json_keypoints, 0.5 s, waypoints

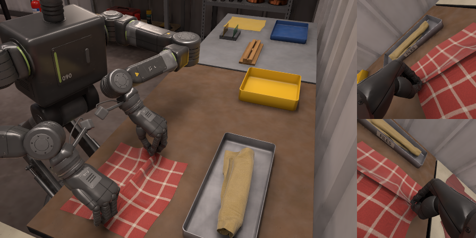R 518 -267 39, 0 0 -100, 97 22 0, 0, tips 14 37 123, 21 47 124, 3 45 124, -13 47 122, -28 49 109. L 469 -48 39, 1 1 -100, -97 -22 -1, 0, tips 15 -40 123, 21 -46 124, 3 -50 125, -13 -47 122, -27 -49 109. Base. Camera 898 -500 607, -48 65 -59, 80 59 0
{"right": {"points": [517.9, -267.5, 159.0, 508.5, -269.3, 39.0, 527.9, -264.8, 39.1], "thumb": [14.1, 36.9, 123.1], "index": [21.3, 46.8, 124.4], "middle": [2.7, 45.5, 124.4], "ring": [-12.6, 47.2, 122.0], "little": [-28.0, 49.1, 109.3]}, "left": {"points": [467.5, -48.4, 158.6, 459.1, -50.0, 38.5, 478.5, -45.5, 38.7], "thumb": [14.7, -40.4, 123.1], "index": [21.5, -46.5, 124.3], "middle": [3.3, -50.0, 125.5], "ring": [-12.9, -47.1, 121.7], "little": [-27.2, -49.3, 109.5]}, "base": [0.0, 0.0, 0.000]}

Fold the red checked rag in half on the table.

{"right": {"points": [531.4, -264.1, 175.4, 522.1, -266.0, 55.4, 541.6, -261.3, 55.5], "thumb": [18.9, 64.1, 110.3], "index": [18.6, 31.0, 116.1], "middle": [5.4, 37.8, 120.4], "little": [-27.1, 49.6, 109.3]}, "left": {"points": [480.8, -44.4, 175.1, 472.5, -46.4, 55.0, 492.0, -41.8, 55.2], "thumb": [19.2, -67.6, 109.5], "index": [18.6, -30.5, 116.0], "middle": [4.5, -41.2, 120.6], "ring": [-12.9, -47.0, 121.7], "little": [-27.1, -49.2, 109.5]}, "base": [-0.2, -0.6, 0.000]}
